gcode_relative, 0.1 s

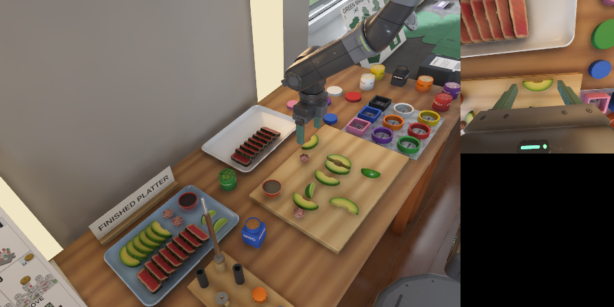R 604 -58 59, 0 1 -100, -6 -100 -1, 83. Base. Camera 245 641 693, 53 -52 -67, -77 -63 -12

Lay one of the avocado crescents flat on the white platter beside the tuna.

G4 P0
